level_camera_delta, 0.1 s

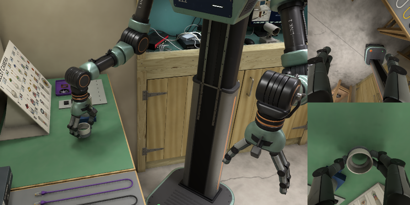R -262 746 970, 0 100 0, -57 0 -83, 50, tips 0 -33 145, 12 34 146, -12 34 146. L 265 538 545, 0 100 0, -81 0 59, 126, tips 0 75 145, 12 -74 147, -12 -74 147. Base. Camera 1627, 1 53 85, 100 -3 0

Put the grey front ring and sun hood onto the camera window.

R492476517500459500485t500527491i500477494m500477494 L500500500 B500500500
